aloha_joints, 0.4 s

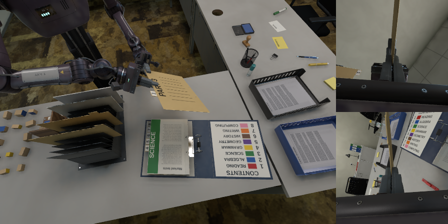R joints 60 14 -79 85 -13 -25 129, 595 202 1077, 58 72 -37, 16 -55 -82, 1. L joints -30 10 1 111 -5 29 -51, 488 221 1043, 93 -19 33, -17 55 82, 1. Torso joints 819. Base. Camera 982 62 1616, -41 20 -89, 52 85 -5
[-0.518, 0.174, 0.026, 1.935, -0.092, 0.510, -0.884, 0.01, 1.053, 0.244, -1.373, 1.488, -0.229, -0.437, 2.248, 0.01, 0.819, 0.000, 0.000, 0.000]

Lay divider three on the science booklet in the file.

[-0.518, 0.174, 0.025, 1.935, -0.091, 0.511, -0.885, 0.00, 1.054, 0.242, -1.373, 1.487, -0.230, -0.437, 2.249, 0.20, 0.820, 0.000, 0.000, 0.000]
